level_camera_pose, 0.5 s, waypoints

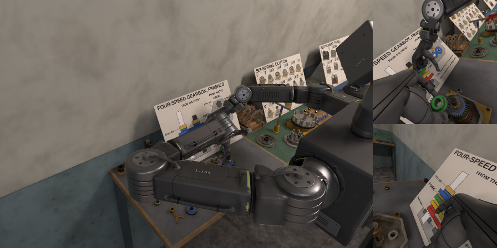R 133 673 906, -8 91 -41, -98 0 19, 48, tips 13 -2 105, 13 81 105, 6 36 62, -9 34 55, -18 33 50. L 159 628 754, 24 97 5, 16 1 -99, 19, tips 13 -17 104, 13 -60 105, 6 -37 53, -9 -35 47, -18 -34 43. Base. Camera 825, 2 57 82, 100 -3 0
R533668476492591459402500519048t500500500i500500500m500500500r500500500l500500500 L540657439524597505516501401019t500500500i500500500m500500500r500500500l500500500 B500500500

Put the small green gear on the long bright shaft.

R533668477492591459402500519048m500501499 L536659437524597504516500401004t501486497i502514497r500500501
